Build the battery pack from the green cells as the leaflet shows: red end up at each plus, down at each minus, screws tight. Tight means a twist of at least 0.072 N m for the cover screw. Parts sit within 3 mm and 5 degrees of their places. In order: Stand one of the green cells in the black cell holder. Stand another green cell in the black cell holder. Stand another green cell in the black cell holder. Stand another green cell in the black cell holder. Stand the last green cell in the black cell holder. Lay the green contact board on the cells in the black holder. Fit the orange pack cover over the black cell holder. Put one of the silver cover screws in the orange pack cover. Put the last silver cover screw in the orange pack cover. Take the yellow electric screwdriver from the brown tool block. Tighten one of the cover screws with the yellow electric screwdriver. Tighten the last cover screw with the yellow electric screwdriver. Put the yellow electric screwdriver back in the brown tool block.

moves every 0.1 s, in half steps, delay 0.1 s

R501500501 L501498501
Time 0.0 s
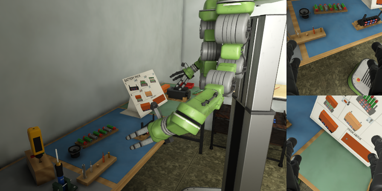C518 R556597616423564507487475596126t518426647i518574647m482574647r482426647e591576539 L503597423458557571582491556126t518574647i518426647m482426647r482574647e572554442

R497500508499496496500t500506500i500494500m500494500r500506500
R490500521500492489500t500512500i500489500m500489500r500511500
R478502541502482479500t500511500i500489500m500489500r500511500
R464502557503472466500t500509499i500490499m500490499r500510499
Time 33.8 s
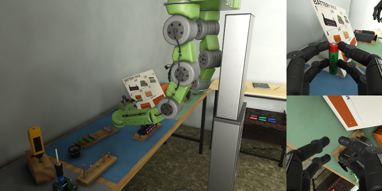C518 R555599638488594532468466588014t518485647i518515646m482515647r482485646e584581556 L480616564518499598598496482011t519512645i518485646m482486646r482512644e532587469

L589512405494520506500
L582516409496518504500
L566530425497514503500
L548542446497512503500
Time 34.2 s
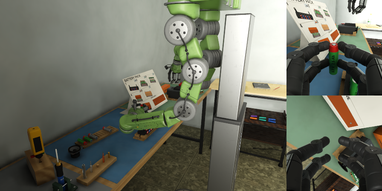C518 R555599638488594532468466588014t518485647i518515646m482515647r482485646e584581556 L498619545529503596596500471011t519512645i518485646m482486646r482512644e547586463

L526544469
L511538489t500470482m500546465
L503522497
hold
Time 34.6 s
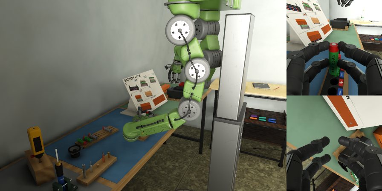C518 R555599638488594532468466588014t518485647i518515646m482515647r482485646e584581556 L504627538534505594594500466011t519512645i518485646m482486646r482512644e549586464

hold
hold
hold
L501510499
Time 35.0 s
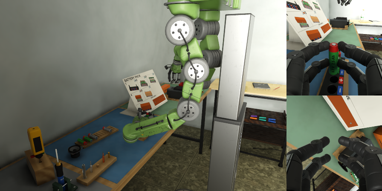C518 R555599638488594532468466588014t518485647i518515646m482515647r482485646e584581556 L504628538534505594594500466011t519512645i518485646m482486646r482512644e548586464

L503522497
L503532497
L501536499
L501532499
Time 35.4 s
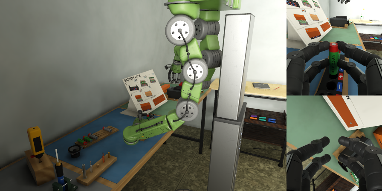C518 R555599638488594532468466588014t518485647i518515646m482515647r482485646e584581556 L505632537534505594594500466011t519512645i518485646m482486646r482512644e547587464

L501524499
L501512499
hold
L501500499
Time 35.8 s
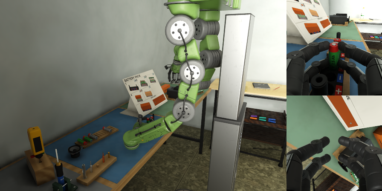C518 R555599638488594532468466588014t518485647i518515646m482515647r482485646e584581556 L505637537534505594594500466011t519512645i518485646m482486646r482512644e544588465

hold
Lt500477487i500537477m500538475r500466480
Lt500492496i500514494m500515494r500487495
Lt500501500i500500501m500500501r500500501
Lt500501500i500499500m500499500r500501500
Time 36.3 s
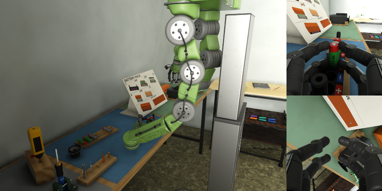C518 R555599638488594532468466588014t518485647i518515646m482515647r482485646e584581556 L505637537534505594594500466013t519514645i518485646m482485646r482513645e544588465

Lt500501500i500498500m500499500r500501500
Lt500501500i500498499m500499499r500501499
Lm500499499
Lr500501499
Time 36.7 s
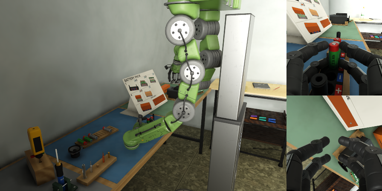C518 R555599638488594532468466588014t518485647i518515646m482515647r482485646e584581556 L505637537534505594594500466017t519516646i518482646m482483647r482515645e544588465

L501496499
L501486499
L500472497r500499500
L499450499t500501500m500499500r500500501
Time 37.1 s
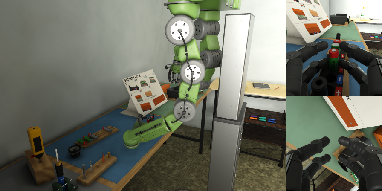C518 R555599638488594532468466588014t518485647i518515646m482515647r482485646e584581556 L505635537534505594594500466018t519516646i518482646m482482646r482516644e544588465

L496432499497500497500t500502501i500501501m500500501r500502503
L477428497489500494500t500499500i500502500m500503499r500501501
L453438495479500490500t500495499i500507498m500508498r500495499
L421456490466500482500t500501500i500500501m500500501r500501500
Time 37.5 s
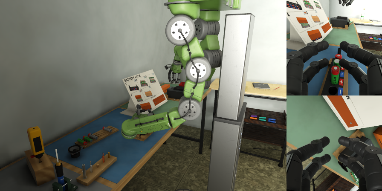C518 R555599638488594532468466588014t518485647i518515646m482515647r482485646e584581556 L502623537534510593594496466017t519516646i518483646m482483646r482517646e549586464

L396474487455496477500t500503501i500498501m500497501r500502501
L382484481445492475500m500496501
L380490477440490475500
L383494471438486476500
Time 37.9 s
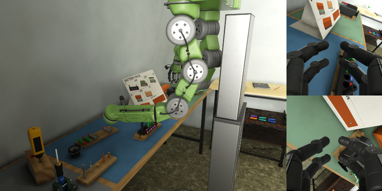C518 R555599638488594532468466588014t518485647i518515646m482515647r482485646e584581556 L481618534535534587592471475019t519517647i518483647m482482646r482517646e536584466

L387498467440482481500
L393502461439478483500
L396504459439476486500
L400510457441472491500
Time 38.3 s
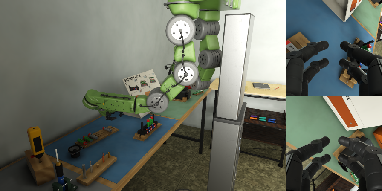C518 R555599638488594532468466588014t518485647i518515646m482515647r482485646e584581556 L457619526532564570588452503020t519518647i518482647m482482646r482518647e516579470

L403516457439470495500
L406522455441468499500
L410526453442466503500
L415532452443464508500
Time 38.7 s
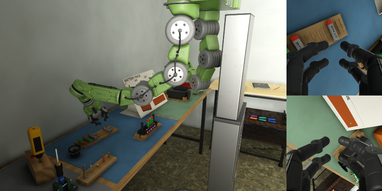C518 R555599638488594532468466588014t518485647i518515646m482515647r482485646e584581556 L436624517523586545581458540020t519518647i518482647m482482646r482518647e499572473

L419538453445464512500
L426542455449466516500
L436544459454468519500
L452536471466474519500
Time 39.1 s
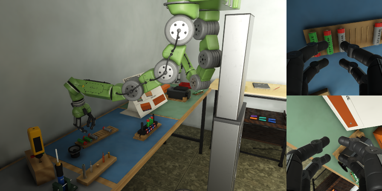C518 R555599638488594532468466588014t518485647i518515646m482515647r482485646e584581556 L419631506509599514569484570020t519518647i518482647m482482646r482518647e489568478

L469526480477484514500
L487514490489492508500
hold
hold
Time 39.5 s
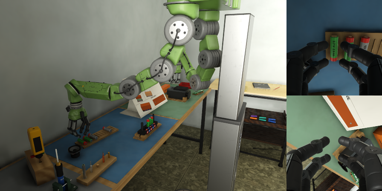C518 R555599638488594532468466588014t518485647i518515646m482515647r482485646e584581556 L413636502501600500562499579020t519518647i518482647m482482646r482518647e486567481

hold
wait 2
L504500499
hold
hold
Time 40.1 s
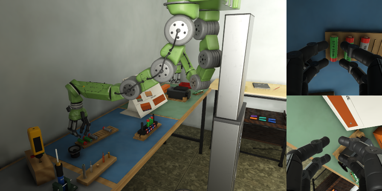C518 R555599638488594532468466588014t518485647i518515646m482515647r482485646e584581556 L413636502500600500562500579020t519518647i518482647m482482646r482518647e487567481

hold
L501510499
L501522499499500499500
L501534499
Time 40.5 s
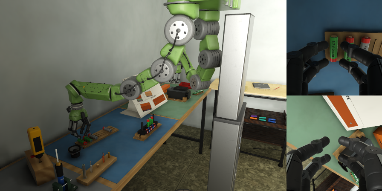C518 R555599638488594532468466588014t518485647i518515646m482515647r482485646e584581556 L413638502500600500562500579020t519518647i518482647m482482646r482518647e487568481

L500536500
L501532499
L500520500
L501516499
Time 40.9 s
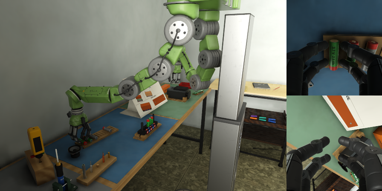C518 R555599638488594532468466588014t518485647i518515646m482515647r482485646e584581556 L413645502501600500562500579020t519518647i518482647m482482646r482518647e485567481

L503516500t500497500i500503500m500502500r500497500
L503512500t500495500i500505500m500505500r500499500
L504512499t500495500i500505500r500502501
Lt500499500i500501500m500501500r500502501
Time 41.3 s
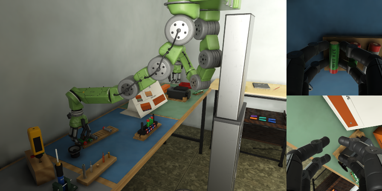C518 R555599637488594532468466588014t518485647i518515646m482515647r482485646e584581556 L413646502501600500562499579016t519515647i518484647m482484647r482514646e485567481

Lt500486494i500520491m500519492r500482493
Lt500473485i500536478m500535479r500465480
Lt500465477i500546465m500546466r500455467
L504510499499498501500m500545467
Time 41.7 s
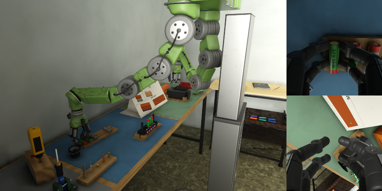C518 R555599638488594532468466588014t518485647i518515646m482515647r482485646e584581556 L413646502501600500562499578012t519513646i518486646m482486646r482513645e484567481

Lt500468479i500546466r500457469
hold
L503510497499500501500m500545467r500458470
L503506497
L503502497
L503496497
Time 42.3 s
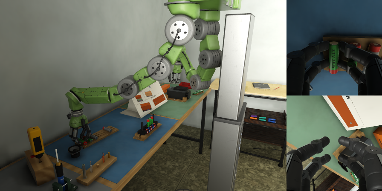C518 R555599638488594532468466588014t518485647i518515646m482515647r482485646e584581556 L413646502501600500562499579011t519513645i518486646m482486646r482513644e484567481

L504490499
L504478499
L504466501501500501500
L518452510508506503500e527516493
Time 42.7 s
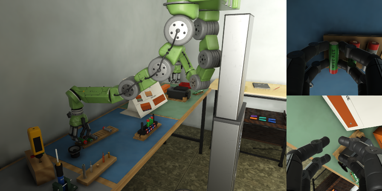C518 R555599638488594532468466588014t518485647i518515646m482515647r482485646e584581556 L413644502501600500561500579011t519513645i518486646m482486646r482513644e486568481

L534442520517510506500e548528487
L556444538530518510500e574540476
L571450551544526513500e588544470
L583460557551532515500
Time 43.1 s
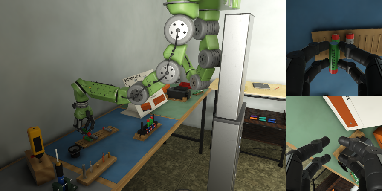C518 R555599638488594532468466588014t518485647i518515646m482515647r482485646e584581556 L421633508496599515569492572011t519513645i518486646m482486646r482513644e495573478

L583462557555534516500
L580470556556534518500
L578476555556536518500
L580480548555536516500
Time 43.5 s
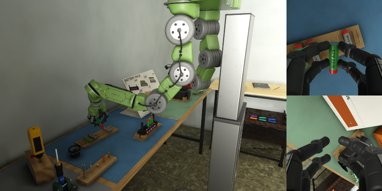C518 R555599638488594532468466588014t518485647i518515646m482515647r482485646e584581556 L437626521491586551585480549011t519512645i518486646m482486646r482512644e515581472

L584484544556536515500
L588488537556536515500
L594490531556538515500
L603492523555538516500
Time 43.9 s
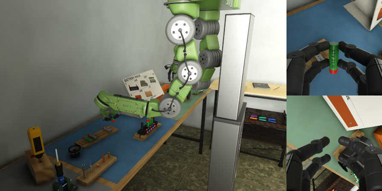C518 R555599638488594532468466588014t518485647i518515646m482515647r482485646e584581556 L452622530498564577595477521011t519512645i518486646m482486646r482512644e529585468

L611496517555538516500
L619498508552536514500
L623498501549534511500
L623500495544530508500
